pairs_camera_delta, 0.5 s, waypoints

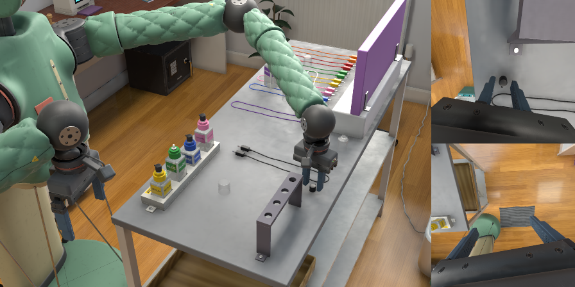R -258 137 1057, 4 82 58, -32 56 -76, 110. L 273 112 1505, 4 81 58, -77 -34 53, 33. Base. Camera 998, -4 -82 -58

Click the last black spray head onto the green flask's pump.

R: position x=+0 y=+0 z=+0 rotation rx=+0.0 ry=+0.0 rz=+0.1 | L: position x=+0 y=+8 z=+6 rotation rx=+0.1 ry=+0.0 rz=+0.0 grip=-25
